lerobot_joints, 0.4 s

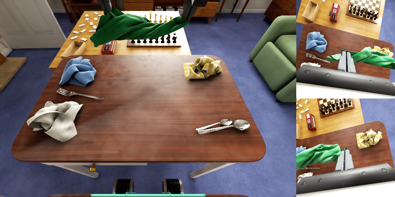R joints 106 33 -90 93 84 -82 61, 544 -113 1077, 42 6 -90, 2 -100 -6, 2. L joints 119 31 -103 91 93 -78 60, 542 117 1106, 43 -3 -90, 0 -100 3, 2. Torso joints 397. Base. Head 0 54. Camera 113 0 1260, 58 0 -81, 0 -100 0
{"right_j1.pos": 105.9, "right_j2.pos": 32.6, "right_j3.pos": -90.1, "right_j4.pos": 92.9, "right_j5.pos": 83.7, "right_j6.pos": -82.3, "right_j7.pos": 60.8, "right_grip.pos": 2, "left_j1.pos": 118.7, "left_j2.pos": 30.6, "left_j3.pos": -102.5, "left_j4.pos": 91.2, "left_j5.pos": 93.2, "left_j6.pos": -77.7, "left_j7.pos": 60.4, "left_grip.pos": 1, "t1.pos": 397.3, "forward.pos": 0.0, "left.pos": 0.0, "turn_left.pos": 0.0, "pan.pos": 0.0, "tilt.pos": 54.4}

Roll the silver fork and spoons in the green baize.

{"right_j1.pos": 98.6, "right_j2.pos": 41.2, "right_j3.pos": -89.3, "right_j4.pos": 105.4, "right_j5.pos": 82.0, "right_j6.pos": -68.9, "right_j7.pos": 66.6, "right_grip.pos": 3, "left_j1.pos": 123.8, "left_j2.pos": 31.7, "left_j3.pos": -97.3, "left_j4.pos": 95.9, "left_j5.pos": 97.1, "left_j6.pos": -80.9, "left_j7.pos": 64.7, "left_grip.pos": 4, "t1.pos": 397.2, "forward.pos": -0.1, "left.pos": 0.0, "turn_left.pos": 0.0, "pan.pos": 0.1, "tilt.pos": 54.5}
